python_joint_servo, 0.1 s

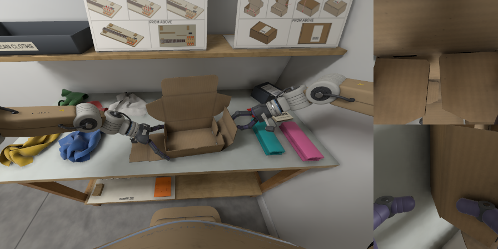R joints 94 55 -105 88 -40 33 44, 460 -234 883, 11 71 -69, -5 70 71, 45, tips 0 -31 130, 0 30 131. L joints 88 36 -115 94 -18 18 -24, 424 65 829, 4 -77 -64, 100 5 0, 126, tips 0 83 141, 0 -83 141. Torso joints 442. Base. Head -3 49. Camera 105 -5 1308, 65 -3 -76, -5 -100 0
right.servo_j([1.635, 0.961, -1.836, 1.543, -0.704, 0.578, 0.776])
right.gripper.move(0.045)
right.move_thumb(0.000, -0.031, 0.130)
right.move_index(0.000, 0.030, 0.131)
left.servo_j([1.530, 0.626, -2.003, 1.643, -0.314, 0.315, -0.423])
left.gripper.move(0.126)
left.move_thumb(0.000, 0.083, 0.141)
left.move_index(0.000, -0.083, 0.141)
torso.move(0.442)
base.move(0.000, 0.000, 0.000)
head.move(-0.051, 0.852)

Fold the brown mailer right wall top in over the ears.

right.servo_j([1.571, 0.931, -1.816, 1.538, -0.648, 0.552, 0.790])
right.gripper.move(0.044)
left.servo_j([1.529, 0.627, -2.002, 1.644, -0.313, 0.313, -0.423])
left.move_thumb(0.000, 0.080, 0.143)
left.move_index(0.000, -0.077, 0.144)
